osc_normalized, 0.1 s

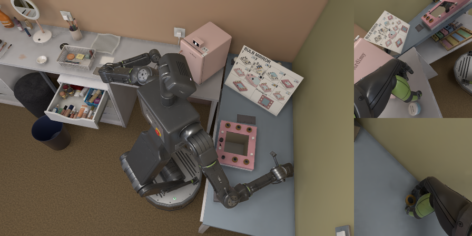R 478 -472 16, 11 24 -97, 94 -35 2, 26, tips 15 19 124, 15 75 125, 6 44 74, -10 40 66, -21 39 60. L 254 339 137, -1 0 -100, -78 63 0, 37, tips 15 -12 124, 15 -82 125, 6 -44 74, -9 -41 66, -21 -39 60. Base. Camera -281 -530 1441, 27 41 -87, 84 -55 0

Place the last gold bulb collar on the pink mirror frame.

[0.000, 0.000, 0.000, 0.000, 0.000, 0.000, 0.49, 0.000, 0.013, 0.000, 0.000, -0.016, 0.000, 0.000, 0.000, 0.000, 0.000, 0.000, 0.000, 0.000, 0.000, 0.000, 0.000, 0.000, 0.000, 0.000, 0.000, 0.000, 0.24, 0.000, 0.000, 0.000, 0.000, 0.000, 0.000, 0.000, 0.000, 0.000, 0.000, 0.000, 0.000, 0.000, 0.000, 0.000, 0.000, 0.000, 0.000]
